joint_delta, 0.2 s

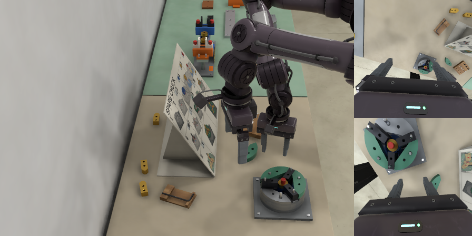R joints 87 41 -119 124 -65 -19 -72, 317 -147 114, 0 0 -100, 87 -49 0, 55. L joints 124 19 -116 92 -75 31 159, 506 80 368, 0 0 -100, 0 -100 0, 110. Torso joints 890. Base. Camera 757 979 1161, -10 -79 -61, -98 16 -5

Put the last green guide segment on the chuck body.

R498582483473529502448500 L500499500499500500500500 B500500500
